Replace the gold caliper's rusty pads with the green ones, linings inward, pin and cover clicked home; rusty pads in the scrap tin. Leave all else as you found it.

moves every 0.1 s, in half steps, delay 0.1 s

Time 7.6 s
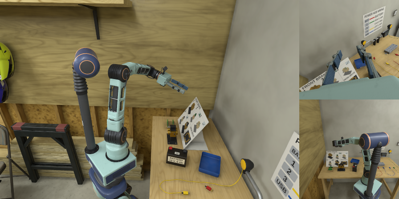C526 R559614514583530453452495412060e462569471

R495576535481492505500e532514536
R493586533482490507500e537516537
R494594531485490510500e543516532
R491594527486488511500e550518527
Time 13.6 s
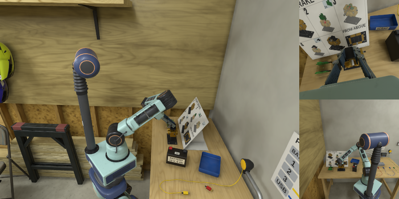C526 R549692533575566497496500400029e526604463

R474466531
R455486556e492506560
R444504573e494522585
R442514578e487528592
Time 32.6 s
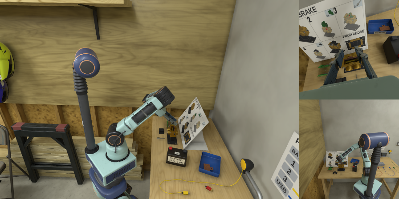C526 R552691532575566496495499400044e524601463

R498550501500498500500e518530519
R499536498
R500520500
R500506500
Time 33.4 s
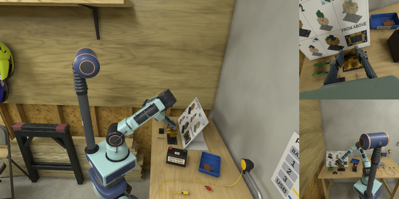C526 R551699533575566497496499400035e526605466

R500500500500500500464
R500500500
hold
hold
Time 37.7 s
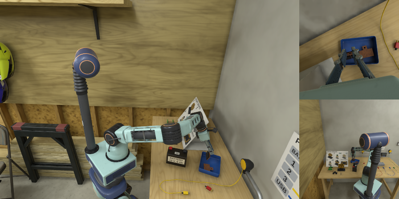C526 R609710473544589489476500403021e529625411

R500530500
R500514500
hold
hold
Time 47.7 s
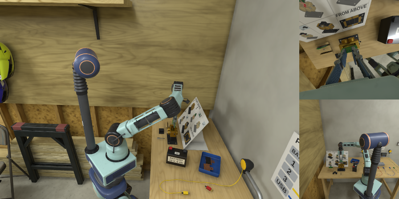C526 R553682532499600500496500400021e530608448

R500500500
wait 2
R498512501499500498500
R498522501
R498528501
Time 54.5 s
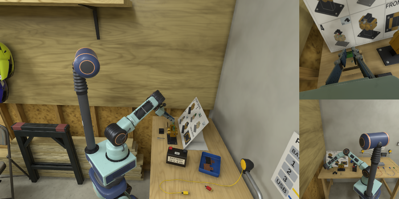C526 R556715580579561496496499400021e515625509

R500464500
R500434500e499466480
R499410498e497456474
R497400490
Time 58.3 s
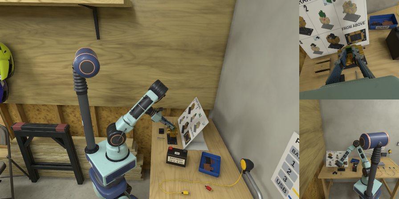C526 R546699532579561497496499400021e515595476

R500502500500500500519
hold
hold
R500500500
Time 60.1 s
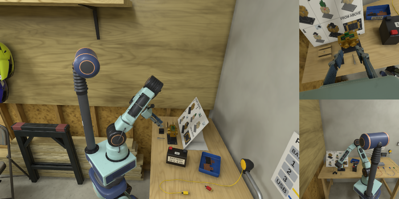C526 R522699533571570497496500400049e508591480

R481594502e536564558
R496588501e531564552
R500568500
R500542500
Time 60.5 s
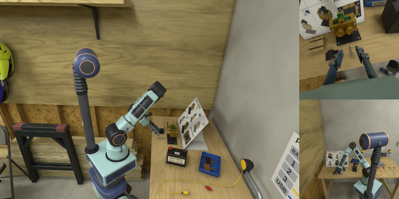C526 R520715534570571497496499400049e514602490

R499520498
hold
hold
hold
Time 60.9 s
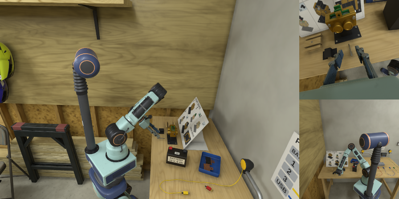C526 R520719533570572497496500400049e515606493

hold
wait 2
R502516499500496500480
R503530495498492501500
R503538495498494501500
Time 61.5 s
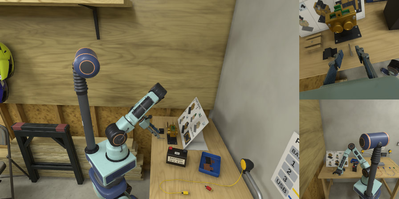C526 R520720533570572498497500400048e516607493

R502534496
R500522500
hold
hold
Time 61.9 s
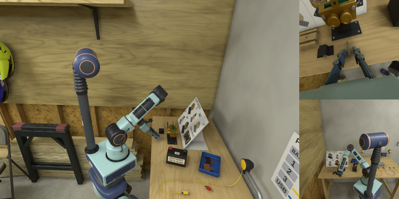C526 R520727533569572499500499400029e517611496

R500500500500498500471
hold
hold
hold
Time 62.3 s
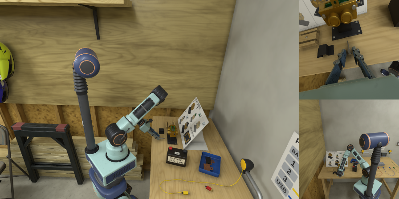C526 R520727533569572500501499400015e517611495

hold
hold
hold
hold
R500482500500502497500
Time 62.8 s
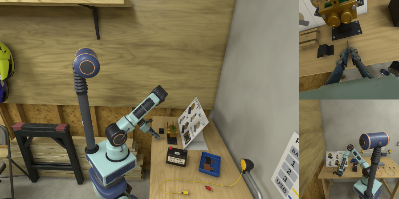C526 R520727533569572500501499400012e517611495

R501462502e492476486
R500432503501504494500e484456474
R503410500499504493500e472440466
R507402502499504493500e466434461
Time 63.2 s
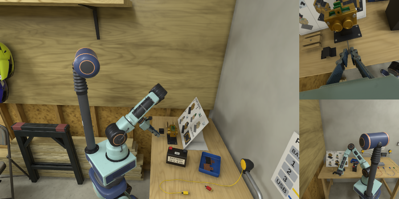C526 R520719533571570499499500400012e515606492

R511410501499506493500e467442459
R521438501e478462466
R527464502499502496500e492478473
R520486499
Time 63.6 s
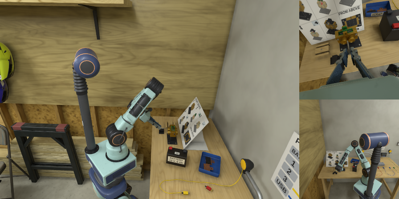C526 R523701533574567497496499400013e509593483

R506496501
hold
hold
hold
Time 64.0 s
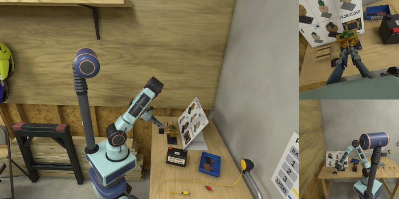C526 R525699533575566496496499400012e509592482

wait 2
R507500499500498500500
R516500497
R522500495
R523500497
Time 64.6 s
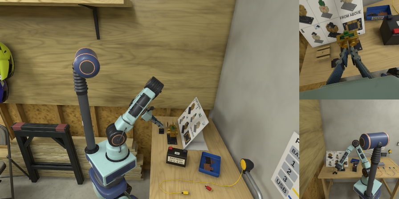C526 R527699533575567497497499400012e509592481

R526498500
R530498499
R534500498
R537500498
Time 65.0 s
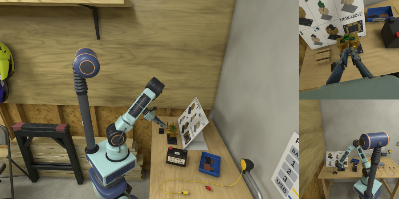C526 R532699533574567497497499400013e510592478

R542498497
R543498496e513504482
R546500497
R539500497500500497500
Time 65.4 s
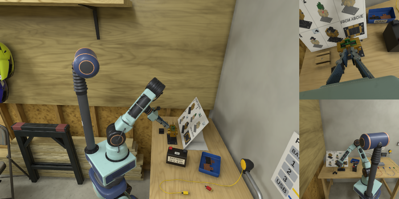C526 R539699533574568497497499400012e512592474

R526498497
R526498497
hold
hold
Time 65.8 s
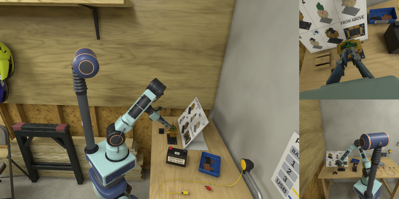C526 R540699533573569498497499400012e512592473

R519500498
R512500498
R504500499
R497500500
R497500500
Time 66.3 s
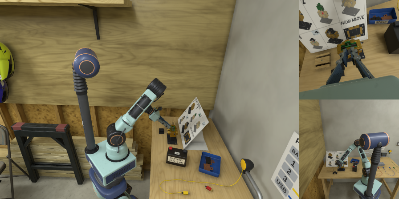C526 R540699533574568498497499400012e512592474

hold
hold
R497500500500500500521
hold
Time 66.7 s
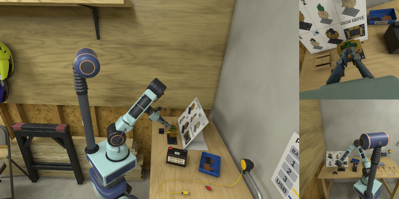C526 R540699533574567497497499400013e512592475

hold
hold
hold
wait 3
R488490502
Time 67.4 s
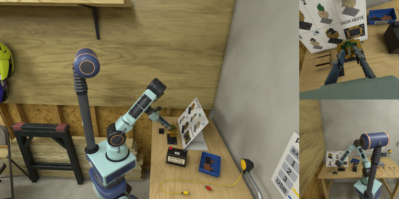C526 R540699533574567497497499400034e512592475

R475480504500500500532
R463474522
R463480543e492506535
R471496569499502498500e503530559
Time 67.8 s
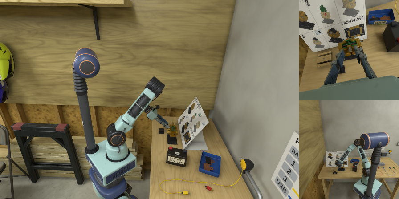C526 R535696534574567498497500400045e509590476

R479516589e508550581
R484542589
R488560574502500499500
R493580549
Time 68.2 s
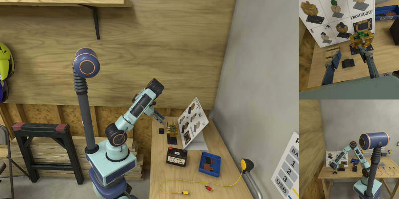C526 R530699551575566496496498400066e510599491

R497588525
R499572508e513554533
R498548501
R500524500
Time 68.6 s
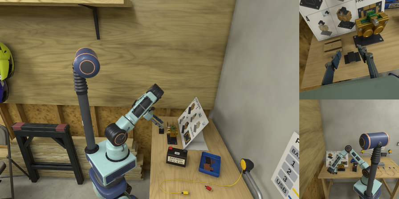C526 R529717558575566496496499400066e513614504

hold
hold
hold
hold
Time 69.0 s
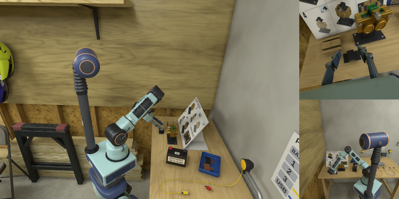C526 R529719558575566497496499400066e513615504

hold
hold
R502514499500500500480
R502530499
R502538499
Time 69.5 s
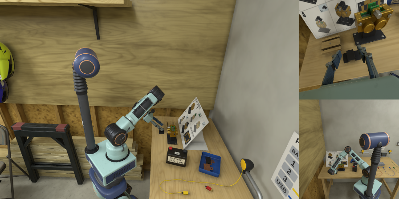C526 R529722558575566497496499400052e513617505

R500534500
R500522500
hold
hold
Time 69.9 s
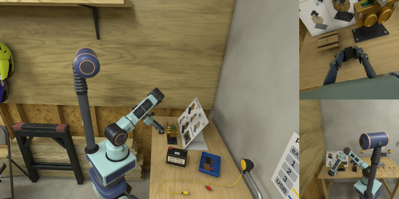C526 R529726558575566497496499400046e513620507

R500498500500500500460
R500500500500500500460
R500500500500500500460
R500500500500500500464
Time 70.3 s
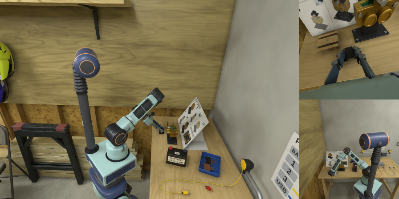C526 R529726558575566497496499400030e513620507

hold
hold
hold
hold
R500484500
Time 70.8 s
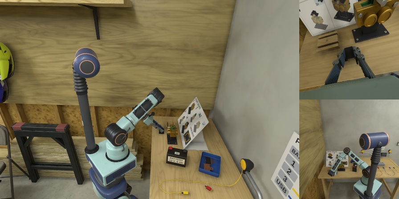C526 R529726558575566497496499400029e513620507

R499462498
R499432498
R500410500e491444463
R500400500e489440458
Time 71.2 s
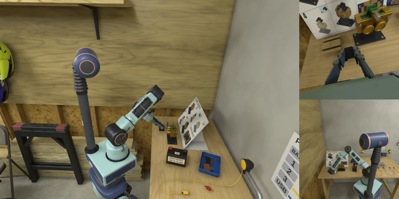C526 R529716558575566497497500400029e512614504

R505396493e484436454
R518404478e487434442
R532418459e491438431
R551450439e500450423
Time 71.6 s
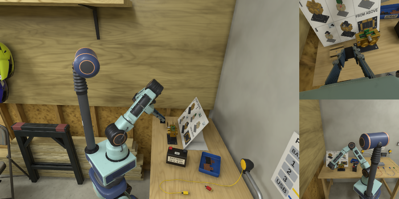C526 R533693554575566497497500400029e509597489

R561482426e506464424
R566500422e508472427
R561506423e505478432
R546506442
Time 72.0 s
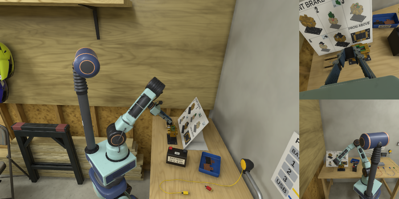C526 R546691537575566497496500400029e510590473

R532506459
R515502480
hold
hold
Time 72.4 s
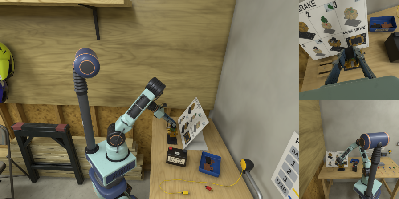C526 R550692532575566497496500400029e510588468

hold
hold
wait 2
R498508501
R498518501
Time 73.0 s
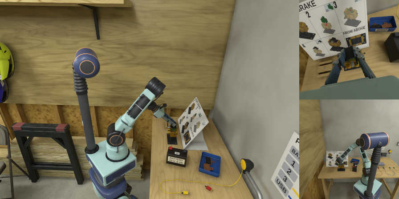C526 R550692532575566497496500400029e510589469

R500524503
R500526503
R500528500
R500528500
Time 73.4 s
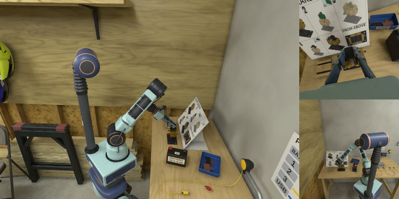C526 R550698532575566497496500400029e513592472

R500524500
R500530500
R500532500
hold
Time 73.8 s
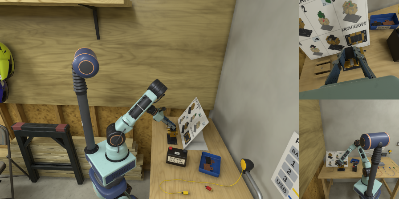C526 R549699532577563497496500400029e514594474

hold
R500520500e512510493
R500512500
R500504500
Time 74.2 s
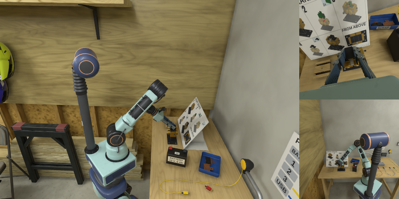C526 R549699532577564497496500400029e515594473

R500498500
R500496500
hold
hold
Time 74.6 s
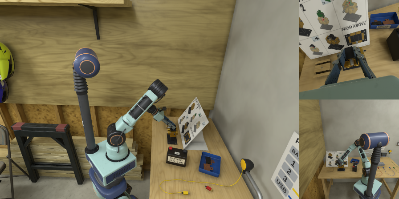C526 R550698532575566497496500400029e514593472

R498496501500500500530
hold
hold
hold
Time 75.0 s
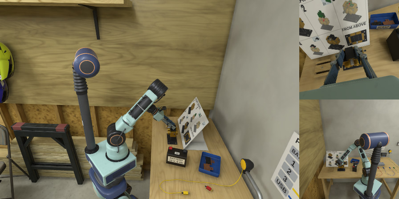C526 R549698532575566497496500400054e514593472

hold
hold
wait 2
R494486499
R487468500
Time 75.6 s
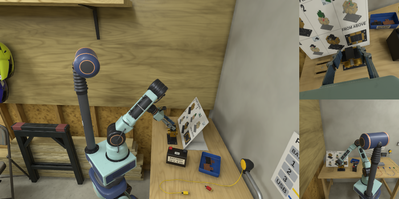C526 R549698532575566497496500400060e514593472

R473448501
R457438501
R439434500e449460484
R424436502e447464488
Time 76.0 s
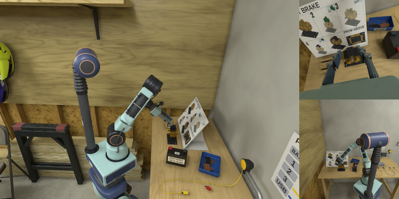C526 R540684533575566497496500400060e504583468

R416438503e444464494
R418442504e444468494
R438456503e458478495
R463472502
